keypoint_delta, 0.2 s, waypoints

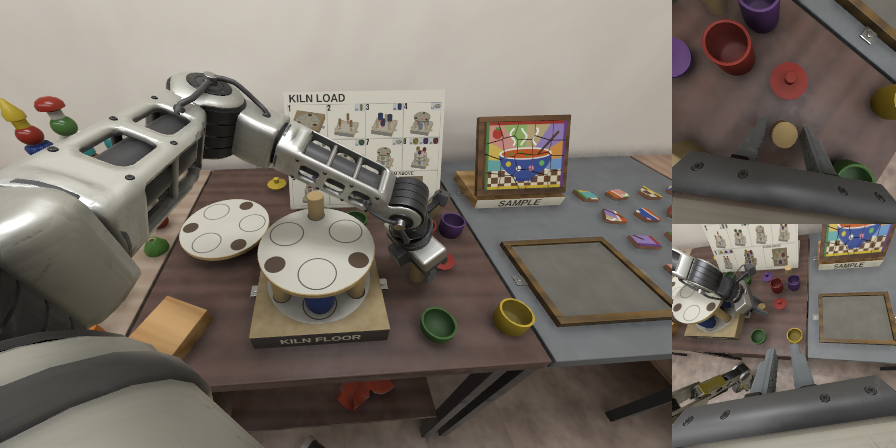R 330 196 134, -21 77 61, 95 1 32, 19. L 172 435 346, 34 92 18, 47 0 -88, 47. Base. Head 32 43. Camera 471, 0 68 74, 100 0 0

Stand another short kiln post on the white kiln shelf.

L501499500488502519509501480 B500500500 E500499
